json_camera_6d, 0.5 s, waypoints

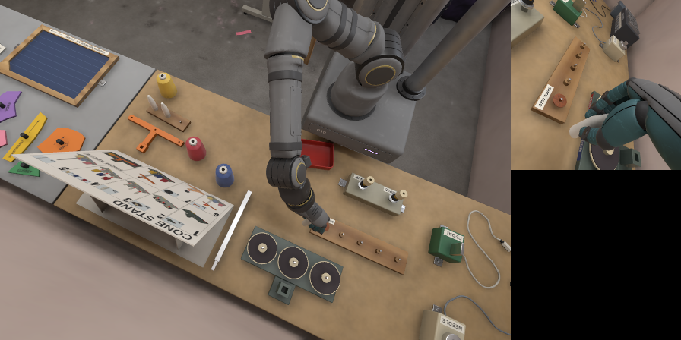R 139 128 657, -5 36 93, 75 62 -20, 11, tips 13 28 104, 18 51 105, 4 52 105. Base. Camera 761, 5 -36 -93
{"arm": {"position": [0.139, 0.128, 0.657], "rotation": [0.654, -0.695, 0.299, 0.755, 0.625, -0.200], "gripper": 0.011, "thumb": [0.013, 0.028, 0.104], "index": [0.018, 0.051, 0.105], "middle": [0.004, 0.052, 0.105]}, "base": [0.000, 0.000, 0.000]}

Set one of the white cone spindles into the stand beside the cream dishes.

{"arm": {"position": [0.181, 0.233, 0.617], "rotation": [0.291, -0.888, 0.357, 0.956, 0.287, -0.065], "gripper": 0.000, "thumb": [0.014, 0.034, 0.102], "index": [0.017, 0.046, 0.103], "middle": [0.004, 0.049, 0.104]}, "base": [0.000, 0.000, 0.000]}
